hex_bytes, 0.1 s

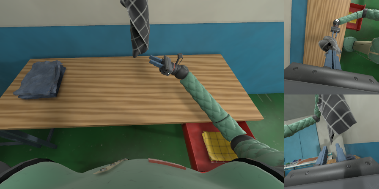R 53 431 539, -89 -45 2, 2 0 100, 27. L -43 4 575, 25 97 -1, -3 0 -100, 2. Base. Head 0 54. Camera 1584, 0 82 58, 100 0 0

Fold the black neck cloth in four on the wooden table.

7F47F584D7F787780BC1380A7F77C37D77FC88AFFF800800800800800
